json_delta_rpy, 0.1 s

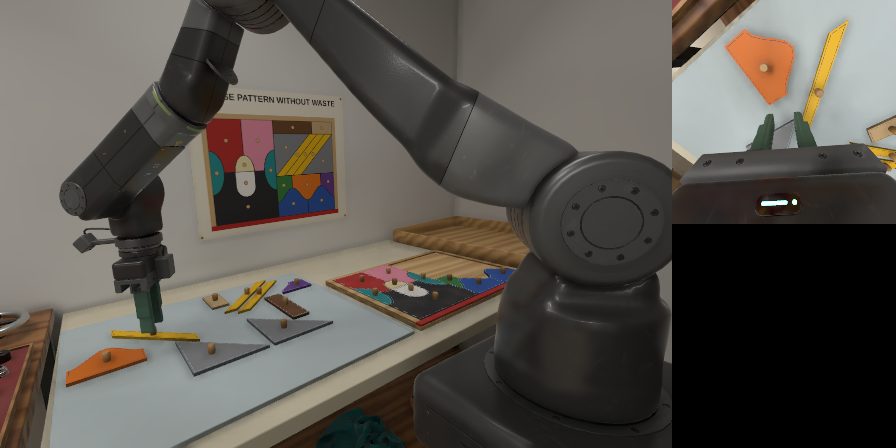R 558 358 868, 0 0 -100, 91 -42 0, 28. Base. Camera -90 387 1128, 83 -53 -18, -55 -84 -4

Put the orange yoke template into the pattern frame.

{"arm": {"position": {"x": 2.4, "y": 18.2, "z": -3.0}, "rotation": {"roll": 0.2, "pitch": 0.2, "yaw": 1.9}}}
